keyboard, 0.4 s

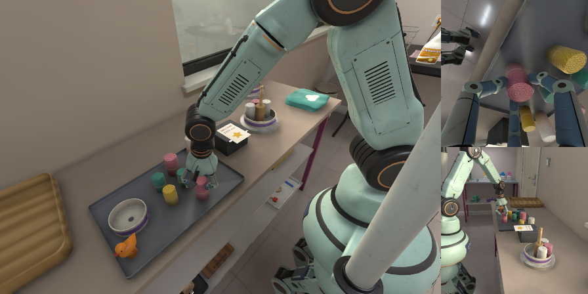R -84 508 430, -9 99 9, -74 -13 66, 42, tips 0 -21 146, 29 17 146, -29 16 146. Base. Camera 595, -3 64 77, 100 5 0

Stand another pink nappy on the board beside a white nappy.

> d6 r51 w10 x16
